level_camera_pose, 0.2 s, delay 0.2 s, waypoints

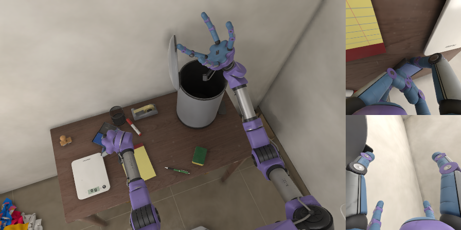R 132 761 737, -63 -78 4, 77 -63 -9, 195, tips 0 -110 179, 109 0 179, 0 109 179, -109 0 179. L -338 1412 555, -48 83 28, -43 6 -90, 67, tips 0 38 177, -26 0 112, -1 -48 181, 16 0 145. Camera 1434, 2 89 46, 100 -2 0
R533690434437422504577437491195t500500500i500500500m500500500r500500500 L415853389452583528457506410067t500500500i500500500m500500500r500500500

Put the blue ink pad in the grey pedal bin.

R533690434437423503577437490195 L419853385448583518475504403053t500488495i500500502m501515496r506500493
